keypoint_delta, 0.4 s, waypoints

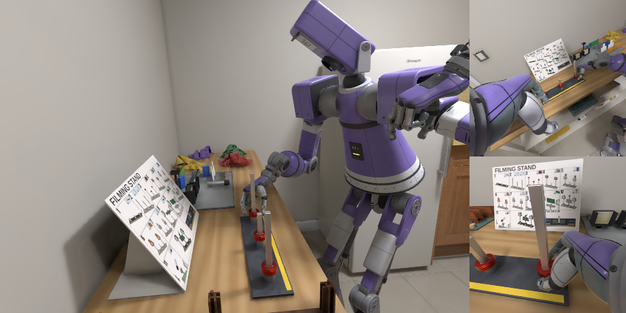R 41 434 853, -5 81 -58, -100 0 9, 29, tips 14 16 124, 15 76 125, 7 44 67, -10 41 60. L 382 120 568, 1 97 25, 100 0 -6, 29, tips 15 -16 124, 15 -78 125, 7 -43 74, -10 -40 66. Base. Camera 1283, -2 25 97, 100 6 0

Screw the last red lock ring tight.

R449499486584499559609501498t500501500i500500500m500500506r500499506 L499500501505500499496500500t499501500i500500500m500500499r500500499 B500500500
